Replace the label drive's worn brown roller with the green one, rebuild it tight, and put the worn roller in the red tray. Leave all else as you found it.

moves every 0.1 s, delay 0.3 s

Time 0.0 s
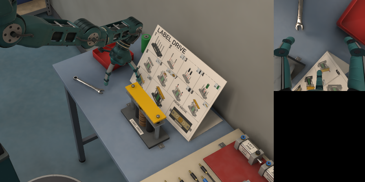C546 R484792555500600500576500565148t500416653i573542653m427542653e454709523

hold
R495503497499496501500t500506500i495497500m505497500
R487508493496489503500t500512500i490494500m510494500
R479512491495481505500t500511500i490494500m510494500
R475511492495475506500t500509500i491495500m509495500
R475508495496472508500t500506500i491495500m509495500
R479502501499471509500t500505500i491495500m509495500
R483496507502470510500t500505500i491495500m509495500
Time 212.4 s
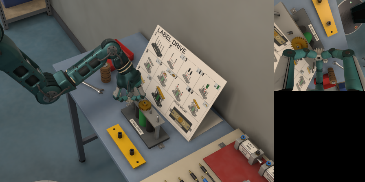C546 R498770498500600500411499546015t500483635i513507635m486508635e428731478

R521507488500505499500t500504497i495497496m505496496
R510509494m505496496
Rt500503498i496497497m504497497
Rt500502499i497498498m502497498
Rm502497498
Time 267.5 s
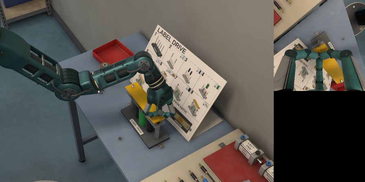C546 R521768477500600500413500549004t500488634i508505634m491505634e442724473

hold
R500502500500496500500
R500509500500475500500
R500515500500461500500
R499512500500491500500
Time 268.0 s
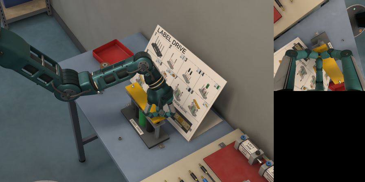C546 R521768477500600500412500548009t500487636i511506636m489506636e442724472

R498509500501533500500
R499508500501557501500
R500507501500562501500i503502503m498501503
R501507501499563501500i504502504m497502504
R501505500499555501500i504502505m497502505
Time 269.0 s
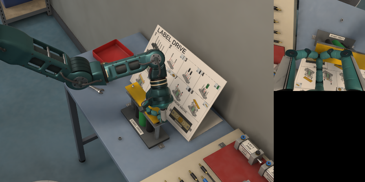C546 R521770477500600501461499592009t500487636i511506637m489506637e449718476

R499515499501447499500
R501514499501488499500
R500509500501533500500t500498502
R499508501500557501500t500496504
R499507501500563501500i499499499m501499499
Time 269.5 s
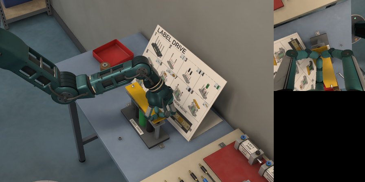C546 R521771477501600500401501517009t500490634i512507637m488507637e440726470

R499507501500564501500t500498503i496498497m504498497
R499505500499556501500i495497497m505497497
R499497500499514501500t500499503
R499489500499468501500
R499490499500444501500
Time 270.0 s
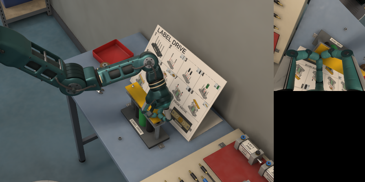C546 R521771477501600501461500592007t500490632i512507636m489506636e451715477

R499495499500439500500t500498502i501500501m498501502
R498508498500438500500m497502502
R500516499500446499500
R501514500500488499500
R499510501500533501500m498501502
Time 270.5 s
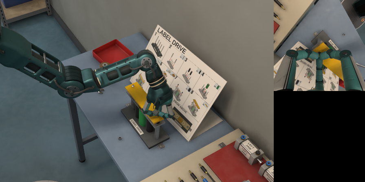C546 R521769478500600500412500548005t500488636i509505635m491505635e441725472

R499509501500558502500t500497503
R499509501500563501500m497502504
R500509501500564501500t500497504
R500507500499555501500t500496505m496502505
R500499500499514501500i500500499m495503505
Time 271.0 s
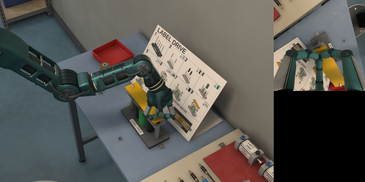C546 R521771477501600500425500566006t500489634i511507637m491505634e445721475

R500492501499469501500t500495506m495503505
R499492500499444501500m496503504
R498496499499438500500t500500499m500500499
R497507498500438500500t500502497m502499498
R499515498500447500500i500500501
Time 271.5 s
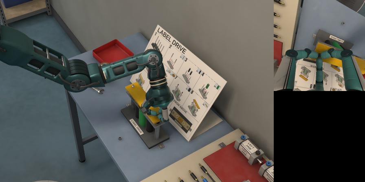C546 R522769478500600500442500582012t500485639i511506636m487507638e446721475

R501513499500488500500
R500508500500533500500t500501500
R500503501500557500500
R500502501500562500500m502499500
R500502500500563500500
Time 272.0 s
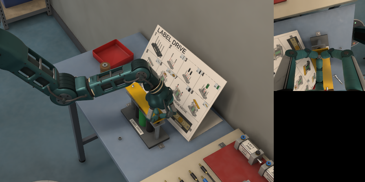C546 R521773477500600500404500530011t500486637i512507637m488507637e441725472

R500500500499555500500i499499500
R500492500499513501500t500502500m502499499
R500485500499468501500
R499487500500443501500t500502499i498499498
R498495499500438500500t500500499m500500499
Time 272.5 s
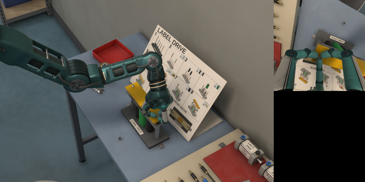C546 R521772477501600500473500596011t500486637i512507637m488507637e451716477

R499508499500438500500t500499500i500500499m499500500
R500517499500447499500
R501514499500488499500
R499510500501533500500
R499509500501557501500t500497503m498501503
